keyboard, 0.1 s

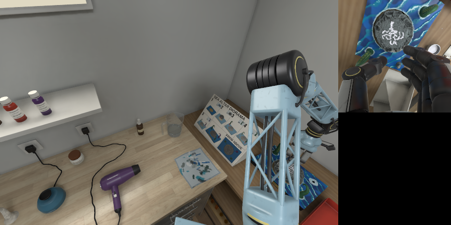R 674 715 459, -1 100 0, -64 -1 -77, 34, tips 0 -30 176, 30 27 178, 0 28 178, -30 27 178. Base. Camera 896, 0 66 75, 100 0 0

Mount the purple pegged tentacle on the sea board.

> a6 r1 w27 q3 x1
